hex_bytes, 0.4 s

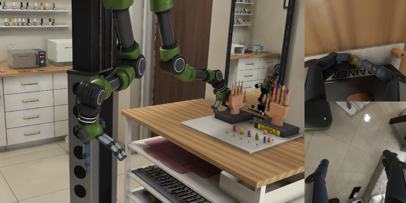R -140 534 1144, 46 87 -19, 80 -50 -33, 126, tips 0 -75 146, 12 74 147, -12 74 147. L 429 622 2037, 3 100 1, 91 -4 40, 26, tips 0 22 129, 12 -21 131, -12 -21 131. Base. Camera 637, 1 27 96, 100 -4 0

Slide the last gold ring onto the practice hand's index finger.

800800800800800800000800800800800800800800800800801801813800800800E9B8007B57FF800848800800848800800800800
